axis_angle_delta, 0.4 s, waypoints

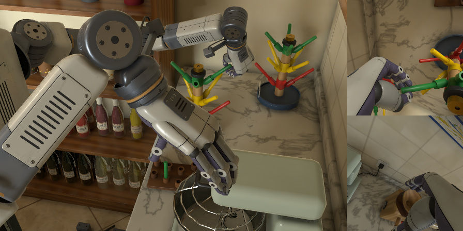R 619 -87 555, 0 0 -100, 100 0 0, 96, tips 15 -12 123, 21 106 124, 4 106 125, -13 107 122, -28 104 102. L 519 598 308, -47 62 -63, -72 15 68, 7, tips 14 -36 123, 23 -58 125, 6 -57 125, -10 -43 56, -22 -42 51. Base. Camera 740 -461 969, -28 72 -63, 93 36 -1

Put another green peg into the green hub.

right position: -0.1 0.0 0.0
left position: -1.5 -0.1 -1.5; rotation: -0.17 0.70 0.69 0.2; gripper: 0.0; thumb: 0.2 -1.7 -0.6; index: -0.1 0.8 -0.3; middle: 0.0 0.9 -0.4; ring: 0.0 0.0 0.0; little: 0.0 0.0 0.0
base: 0.0 0.0 0.0
